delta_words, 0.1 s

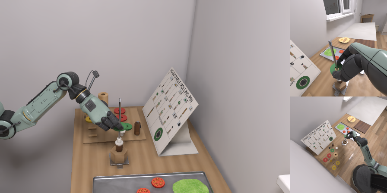R -73 653 1007, 62 74 26, 39 0 -92, 20, tips 19 28 149, 21 82 151, 8 53 79, -13 50 71. Camera 1643, 3 46 89, 100 -6 0

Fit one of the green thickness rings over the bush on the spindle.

R down 32 near 1 tipaway 0 close 14t500506499i501494499m499500500r500500500
